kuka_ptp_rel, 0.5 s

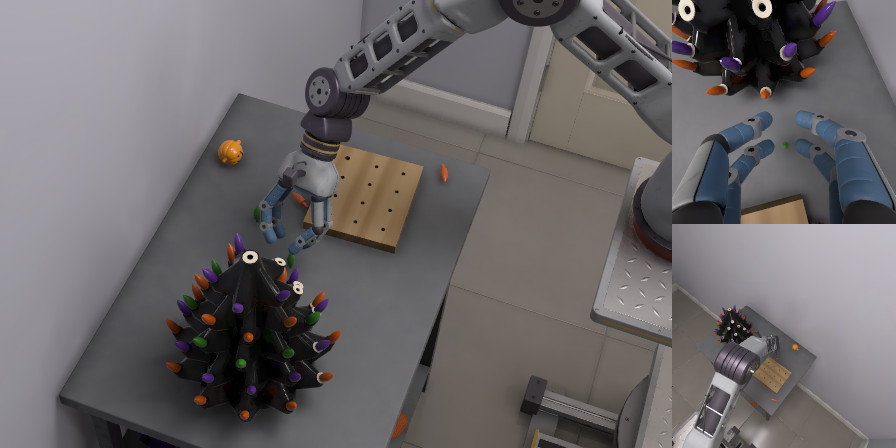R joints -12 44 99 58 39 -26, 880 266 99, 9 56 -82, 99 -15 0, 24, tips 18 -20 147, 18 20 147, -18 20 147, -18 -20 147. Torso joints 385. Camera 486 1271 1545, 18 -58 -79, -93 -35 4

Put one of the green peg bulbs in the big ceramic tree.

PTP_REL {A1 0.22, A2 2.21, A3 0.13, A4 3.56, A5 -0.96, A6 -4.01}
GRIP(24.0)
